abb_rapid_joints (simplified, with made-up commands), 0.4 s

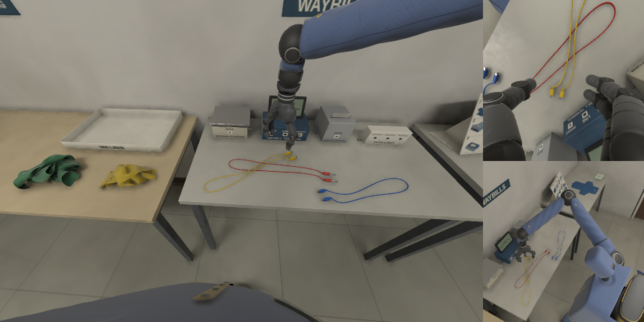R joints 119 18 -119 105 -65 22 126, 731 -11 162, -1 -1 -100, 66 75 -1, 90, tips 0 -62 177, 15 50 178, -15 50 178. Torso joints 623. Base. Camera 135 14 638, 66 15 -73, 22 -97 0
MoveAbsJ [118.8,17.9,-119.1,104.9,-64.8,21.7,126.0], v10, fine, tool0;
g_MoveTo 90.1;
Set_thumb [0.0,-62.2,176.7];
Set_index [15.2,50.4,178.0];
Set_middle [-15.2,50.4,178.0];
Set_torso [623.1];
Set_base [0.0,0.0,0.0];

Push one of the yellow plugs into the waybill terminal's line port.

MoveAbsJ [114.7,16.0,-118.7,102.7,-64.3,18.2,136.7], v150, fine, tool0;
g_MoveTo 57.4;
Set_thumb [0.0,-46.5,176.7];
Set_index [15.2,31.2,178.1];
Set_middle [-15.2,31.2,178.1];
